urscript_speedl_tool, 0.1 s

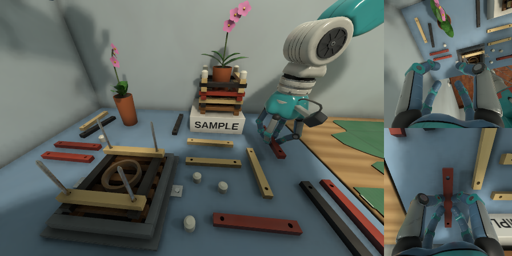R 216 211 277, 0 100 1, -64 -1 77, 20, tips 0 -17 122, 17 0 121, 0 17 122, -17 0 121. L -250 -82 302, 0 100 0, 91 0 42, 43, tips 0 28 123, 28 0 123, 0 -28 123, -28 0 123. Base. Head -25 33. Camera 246, 0 54 84, 100 0 0

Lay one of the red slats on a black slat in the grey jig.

speedl(in_tool([0.186, 0.051, -0.101, 0.00, 0.00, 0.00]), a=5) # right
rq_move(244) # right
set_thumb([0.000, 0.000, 0.000]) # right
set_index([0.000, 0.000, 0.000]) # right
set_middle([0.000, 0.000, 0.000]) # right
set_ring([0.000, 0.000, 0.000]) # right
speedl(in_tool([0.000, 0.000, 0.000, 0.00, 0.00, 0.00]), a=5) # left
rq_move(166) # left
set_thumb([0.000, 0.000, 0.000]) # left
set_index([0.000, 0.000, 0.000]) # left
set_middle([0.000, 0.000, 0.000]) # left
set_ring([0.000, 0.000, 0.000]) # left
set_base([0.000, 0.000, 0.00])
set_head([0.00, 0.00])
